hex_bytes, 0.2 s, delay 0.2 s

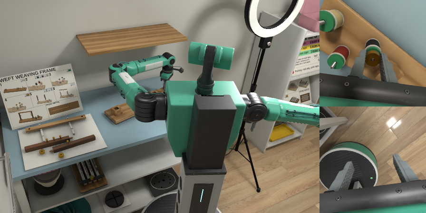R 581 1145 1413, 0 100 0, 100 0 -9, 76. L 99 1054 1701, 0 100 0, -38 0 -92, 27. Base. Camera 1151, 3 58 81, 100 -5 0

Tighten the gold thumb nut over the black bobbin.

8008008008008008004F48008008007FD800A75FFF800800800
